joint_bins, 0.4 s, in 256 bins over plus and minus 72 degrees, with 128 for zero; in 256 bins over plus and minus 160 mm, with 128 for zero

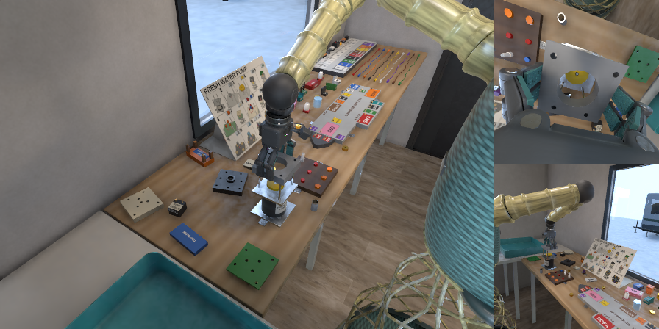R joints 111 26 62 120 -82 -66 -90, 582 13 186, 0 0 -100, 4 100 0, 103. Torso joints 712. Base. Camera 283 644 744, 41 -66 -63, -85 -53 0

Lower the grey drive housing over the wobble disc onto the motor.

123 126 124 127 121 132 131 205 129 128 128 128
